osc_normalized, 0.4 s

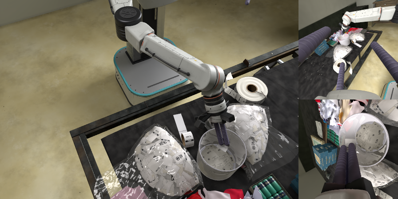R 961 -195 171, 64 3 -77, -34 -88 -32, 8. L 512 134 401, 66 -73 -20, -75 -67 -2, 116. Camera 1245 -632 1076, -51 25 -82, 44 90 0

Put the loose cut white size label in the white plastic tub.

[0.086, -0.008, -0.378, 0.000, 0.000, 0.000, 0.93, 0.000, 0.000, 0.000, 0.000, 0.000, 0.000, -1.00]
